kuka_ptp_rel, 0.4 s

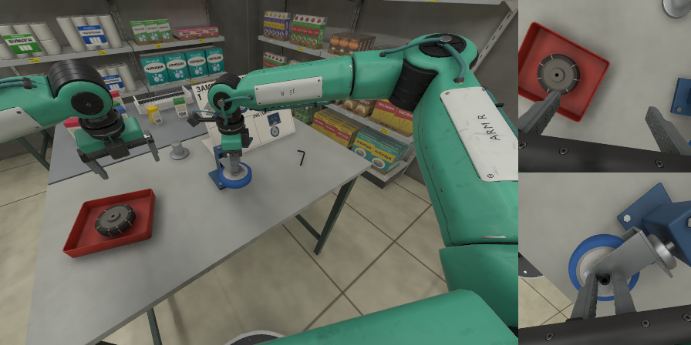R joints 111 20 -107 95 -71 79 165, 576 -32 996, 0 1 -100, 100 -9 0, 19. L joints 106 48 -92 113 89 -95 87, 567 228 1050, 23 10 -97, 39 -92 0, 110. Torso joints 579. Base. Camera 137 -15 1375, 71 -15 -69, -20 -98 0

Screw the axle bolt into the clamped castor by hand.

R: PTP_REL {A1 -2.80, A2 0.62, A3 3.54, A4 0.13, A5 -2.36, A6 2.73, A7 -33.54}
